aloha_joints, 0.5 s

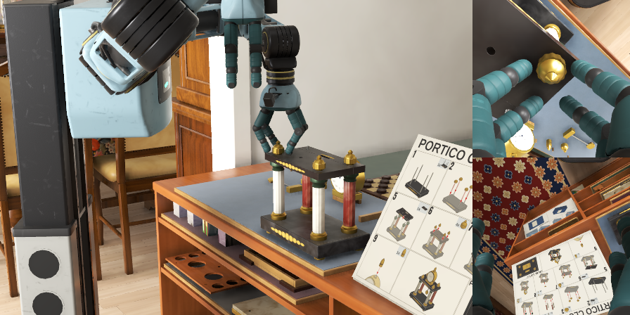R joints 129 72 -84 135 130 -110 -19, 269 -231 424, 0 0 -100, 0 100 0, 112, tips 19 -66 131, 19 66 131, -19 66 131, -19 -66 131. L joints 95 61 -101 135 -93 84 -127, 342 180 207, 0 0 -100, -94 35 0, 33, tips 19 25 131, 19 -24 132, -19 -16 129, -19 16 129. Torso joints 746. Base. Camera 276 -1463 603, -2 97 -25, 100 1 -2
[1.659, 1.063, -1.758, 2.349, -1.616, 1.465, -2.210, 0.29, 0.019, 0.025, 0.131, 0.019, -0.024, 0.132, -0.019, -0.016, 0.129, -0.019, 0.016, 0.129, 2.250, 1.262, -1.474, 2.360, 2.277, -1.915, -0.333, 1.00, 0.019, -0.066, 0.131, 0.019, 0.066, 0.131, -0.019, 0.066, 0.131, -0.019, -0.066, 0.131, 0.746, 0.000, 0.000, 0.000]

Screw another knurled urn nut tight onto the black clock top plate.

[1.684, 1.076, -1.771, 2.421, -1.610, 1.464, -0.968, 0.29, 0.019, 0.024, 0.131, 0.019, -0.024, 0.131, -0.019, -0.024, 0.131, -0.019, 0.024, 0.131, 2.256, 1.255, -1.469, 2.348, 2.286, -1.923, -0.332, 1.00, 0.019, -0.066, 0.131, 0.019, 0.066, 0.131, -0.019, 0.066, 0.131, -0.019, -0.066, 0.131, 0.741, 0.000, 0.000, 0.000]
